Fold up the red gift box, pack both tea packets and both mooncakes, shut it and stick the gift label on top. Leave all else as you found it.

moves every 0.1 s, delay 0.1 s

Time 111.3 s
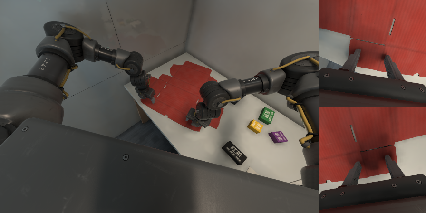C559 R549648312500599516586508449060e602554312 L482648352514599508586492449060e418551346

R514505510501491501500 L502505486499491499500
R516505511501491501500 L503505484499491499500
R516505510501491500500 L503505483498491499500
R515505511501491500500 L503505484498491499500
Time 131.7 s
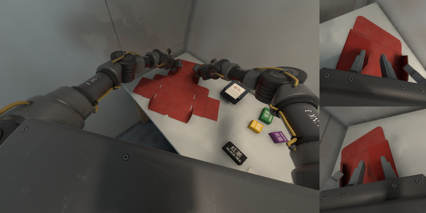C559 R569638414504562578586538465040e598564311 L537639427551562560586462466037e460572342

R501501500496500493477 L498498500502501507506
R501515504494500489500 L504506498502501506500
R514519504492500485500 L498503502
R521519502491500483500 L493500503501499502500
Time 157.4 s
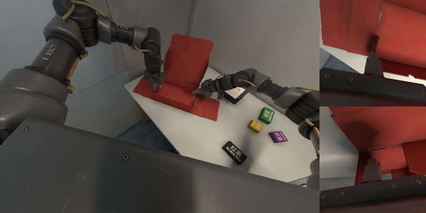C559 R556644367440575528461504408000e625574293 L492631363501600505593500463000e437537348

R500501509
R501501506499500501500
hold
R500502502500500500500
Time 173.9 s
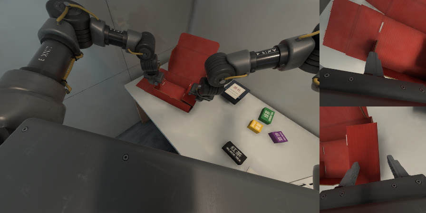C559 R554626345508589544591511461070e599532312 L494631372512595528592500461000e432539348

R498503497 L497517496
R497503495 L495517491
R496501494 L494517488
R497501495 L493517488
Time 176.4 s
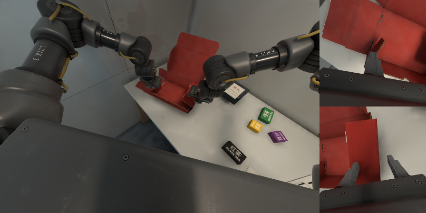C559 R552626342507589545592512461071e597532313 L491629364514594531592499461000e427538348

L507480517
L508481513
L505491504
hold
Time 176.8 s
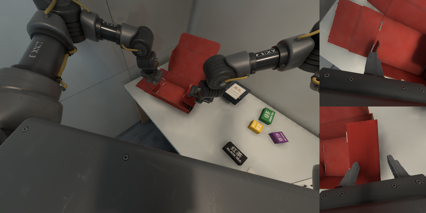C559 R552626342508589544591511461071e598532311 L493624368512595529592500461000e429533347

hold
hold
hold
hold
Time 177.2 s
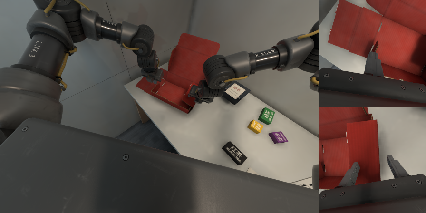C559 R552626341508589544591511461071e598532311 L493624368512595529592500461000e429533347

L500502500
L500502500
hold
hold
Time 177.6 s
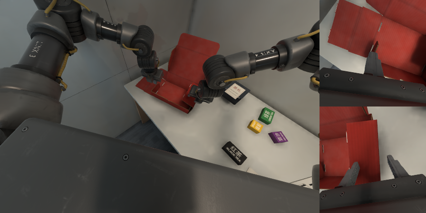C559 R552626342508589544591511461071e598532312 L493624368512595529592500461000e429533347

L508504508500508500500
L515508516500515500500
L512512514499512500500
L506513507500505500500
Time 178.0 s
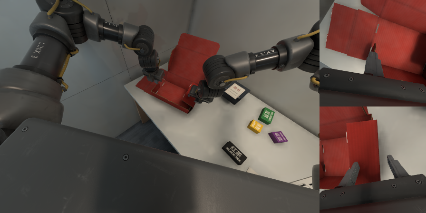C559 R552626342508589544591511461071e598532312 L496625371515595528588500452000e430535347

L504513506
L505512510
L505513513
L504514512
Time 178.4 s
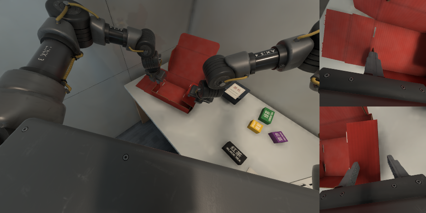C559 R552626342508589544591511461071e598532312 L498630375516595527585500448000e432539348

L500513509
L496512504
R500501500 L493509498e497502500
L492508494
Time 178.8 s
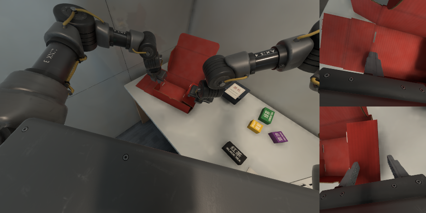C559 R552626342508589544591511461071e598532312 L499633379516595527585500448000e434541348

L493505492
L493504490
L493502490
L494500492
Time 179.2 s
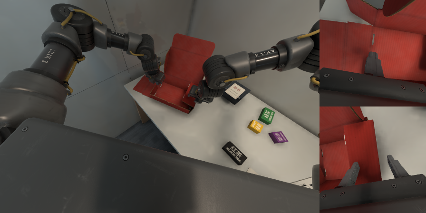C559 R552626342508589544591511461071e598532312 L497635376516595527585500448000e432541348

L496499495
hold
hold
hold
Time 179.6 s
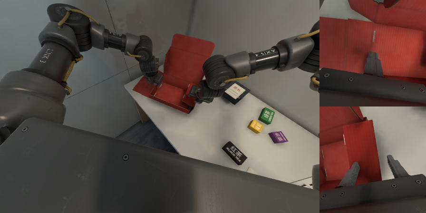C559 R552626342508589544591511461071e598532312 L495635373516595527586500448000e430541348

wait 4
L499500498
L497500495
L496500493
L497497494
L499484497
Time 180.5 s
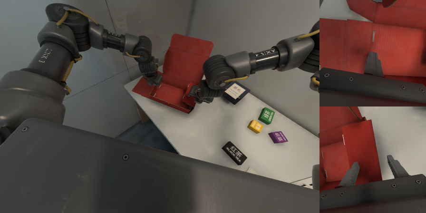C559 R552626342508589544591511461071e598532312 L494635372516595527586500448000e429541347

L500471498
L496472489500496500500
L490484477499492500500
L487499471499490500500
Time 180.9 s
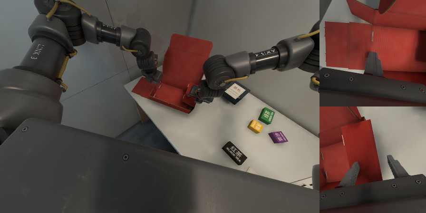C559 R552626342508589544591511461071e598532312 L493626370516595527586500450000e427535347

L488508474500491500500e500501500
L492512483500494500500e503504501
L498510494
L502508504
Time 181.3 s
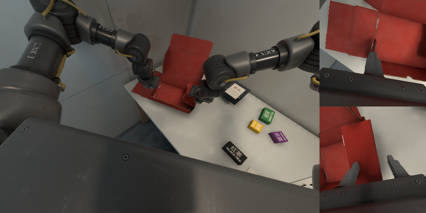C559 R552626342508589544591511461071e598532312 L489628360513595529592500460000e426535347

L503507509
L503507510
L503508510
L502508509
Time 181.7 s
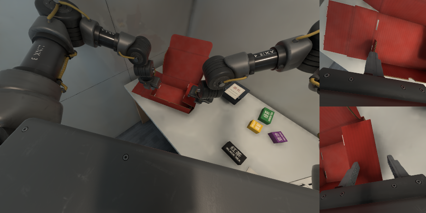C559 R552627342508589544591511461071e597532312 L490630362513595529592500461000e426537347

L500508507
L498509505
L497510502
hold
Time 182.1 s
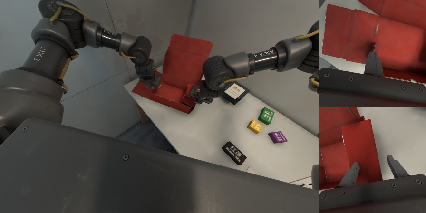C559 R552627342508589544591511461071e597532312 L490632365513595529592500461000e427539347

L496509500
hold
hold
R497507505500500501510
R493513508501500503487
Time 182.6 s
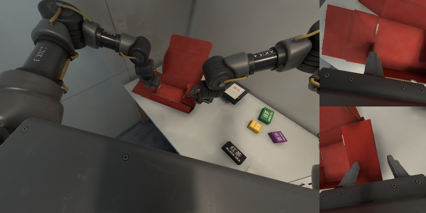C559 R552627342508589544591511461071e597532312 L490632366513595530592499461000e426539348

R488515511
R485512513500501501470
R490513512499501498500
R497516510499500496485
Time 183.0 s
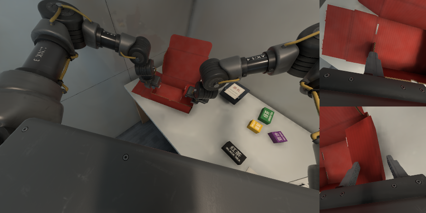C559 R549631344506589545591514461068e595537314 L490632366513595530592499461000e426539348

R504518508498500494500 L497509500
R506521508496500492493
R509519507495500490500
R511521507495500489490e477508506
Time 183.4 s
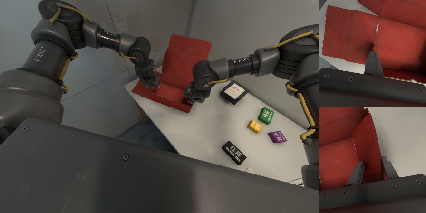C559 R548636348512590543591507460045e590540316 L490632366513595530592500461000e426539348

R513525508495500488490
R514528508494500488490
R517529508494501490500
R502505506499500500500 L502505506499500500500 B500500500
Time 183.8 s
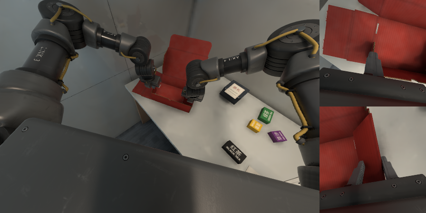C559 R550636350522589539592495461043e584540320 L491631367514594531592500461000e427539350

hold
hold
R502505500498501497490
R502505500498501497490
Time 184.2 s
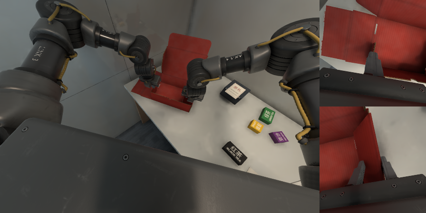C559 R548636349519590540592498462041e584538316 L490631366514594530592499461000e425538347

R502505500498501497490 L499503501
hold
R501505500
hold
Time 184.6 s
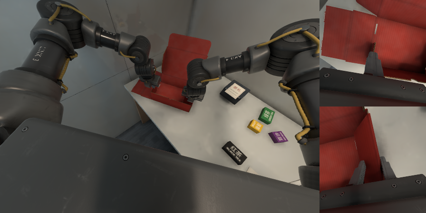C559 R549636349520590540592497461038e584539317 L490631366514594531592499461000e426539347

R500505500499500498490
hold
R500505500499500498490
R500505501498500498490
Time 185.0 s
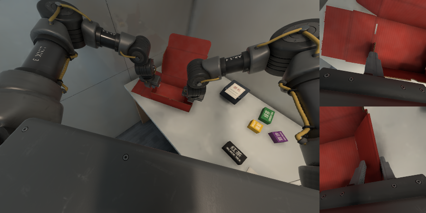C559 R549636349520590540592497461036e584539317 L490631366514594531592499461000e426539347

R499505501498501498490
hold
hold
R500505500499500498500
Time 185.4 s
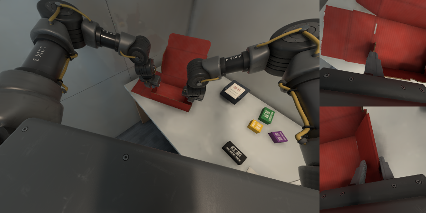C559 R549636349520590539592497461033e584539317 L490631366514594531592499461000e426539347

R500505500499500498490
hold
hold
hold
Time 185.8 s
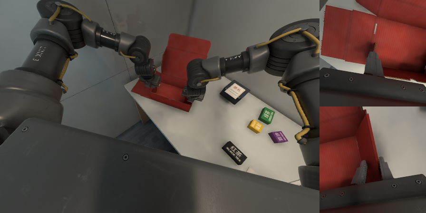C559 R550636349520590539592496461031e584539317 L490631366514594531592499461000e426539347

R499505501499500499490
hold
hold
hold
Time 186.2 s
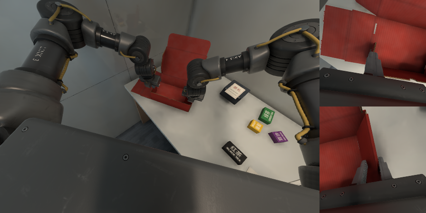C559 R550636349520590540592496462028e584539317 L490631366514594531592499461000e426539348

hold
R499505501499501499504
hold
R500501501500500500500
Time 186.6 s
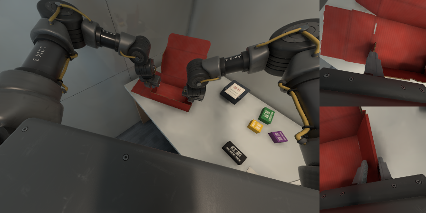C559 R550636349521590539592496461027e584539317 L490631366514594531592499461000e426539348

hold
hold
hold
hold
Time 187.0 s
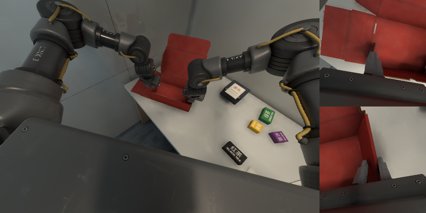C559 R550636349520590540592497462026e585539317 L490631366514594530592499461000e426538347

R500500501500500500500
hold
hold
hold
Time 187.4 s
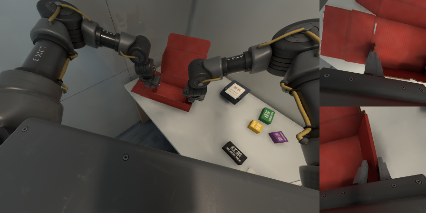C559 R550636349519590540592497462025e586539316 L490631366514594530592499461000e426538347

R500500500500500500500
hold
hold
hold
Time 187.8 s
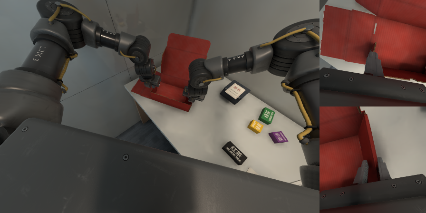C559 R550636349519590540592498462025e586539316 L490631366514594530592499461000e426538347

hold
R500501501500500499523
hold
hold
hold
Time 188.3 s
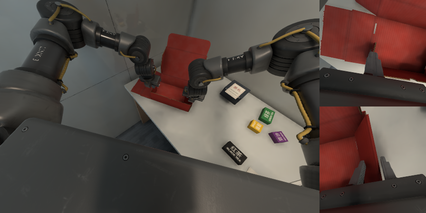C559 R550636349519589541592498462045e586539316 L490631366514594530592499461000e426538347

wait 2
R500503501
R499509503498501499500
R498513505498501498500
R498513506
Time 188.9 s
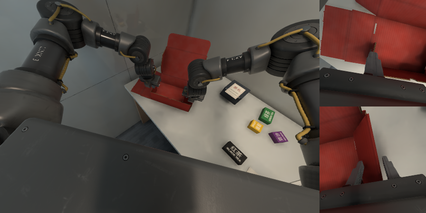C559 R550637349520590540592497462048e585540317 L490631366514594530592499461000e426538347

R499511506500499499500
R500510506500499500500
R500509505500499500489
R501506504499500499500
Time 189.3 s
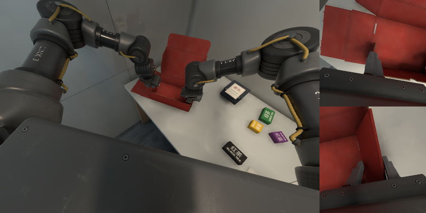C559 R549641351521590539592495462048e583543317 L490631366514594530592499461000e426538347

R501503502499500498490
R502503501499500496490
R504504500498500495490
R506505500498500495490
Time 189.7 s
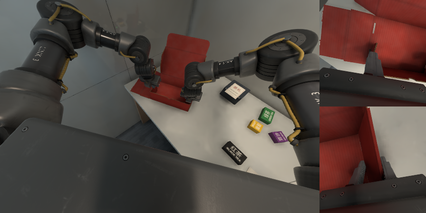C559 R549643352522590538592494462039e581544318 L490631366514594530592499461000e426538347

R508505499498500495490
R508506500498501496490
R508506500498501496490
R507505500499501497490
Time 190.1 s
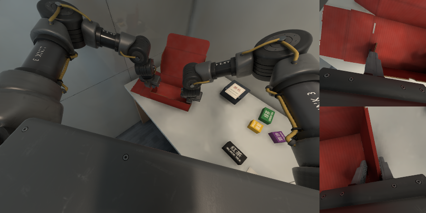C559 R551643352526589537592488463030e580545318 L490631366514594531592499461000e426539347

R507505500499501497490
hold
hold
hold
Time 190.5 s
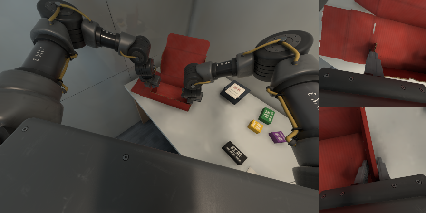C559 R552644351526589536592488463022e581545318 L490631366514594531592499461000e426539347

R504503501500501497494
hold
hold
hold
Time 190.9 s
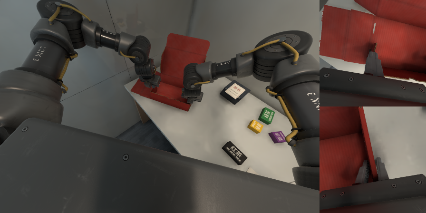C559 R553644351527590535592487463019e581545318 L490631366514594531592499461000e426539347

R502503502500500498500
hold
hold
hold
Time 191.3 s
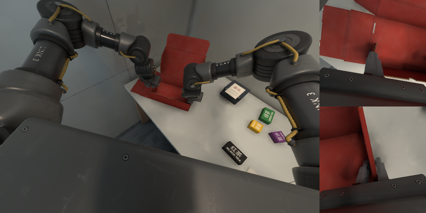C559 R553644351527589535592487463018e581545318 L490631366514594531592499461000e426539347

hold
hold
hold
R502502504 L498491495
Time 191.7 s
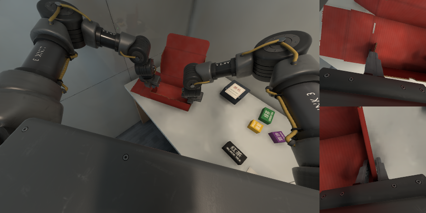C559 R553644351528589535592486463018e580545318 L490631366514594531592499461000e426539347

R503502506501499498496 L496480490
R503502505 L497481493
R502502502
R502505501
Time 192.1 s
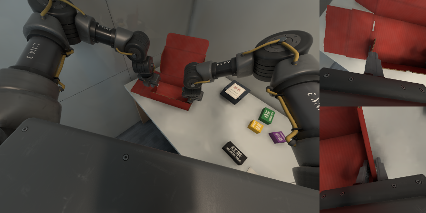C559 R553644353527589536592486464017e581545318 L489625363514594530592499461000e425534346

R502508502
R502512502
R502515502
R502517502
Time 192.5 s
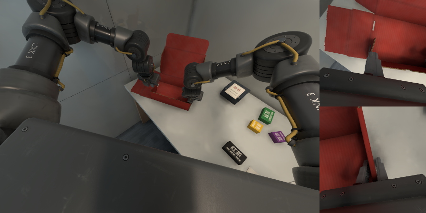C559 R554645353527589536592486464017e581546318 L489625364514594530592499461000e425534347

R502519502
R502520503
R502521503502500497500
hold
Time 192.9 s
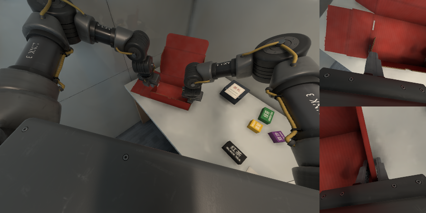C559 R554646353526591533592487464018e582547319 L489625364514594530592499461000e425535348

R502519504504500497510
R502519504504500496503
hold
R503518505
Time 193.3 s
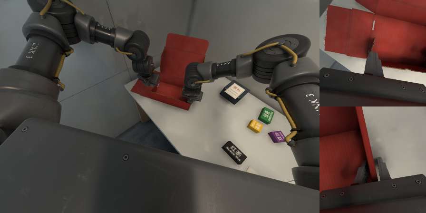C559 R553647353526591532592487464028e582547319 L489625364514594530592499461000e425535347

hold
R504519505506501496500
L501502503
hold
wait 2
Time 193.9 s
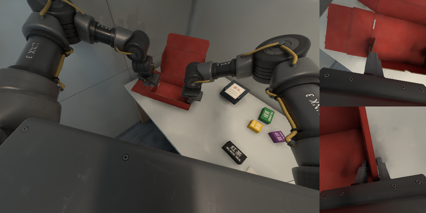C559 R553647353525592531593487465023e582547319 L489625364514594531592499461000e425534348

hold
L502503505
L502503506
hold
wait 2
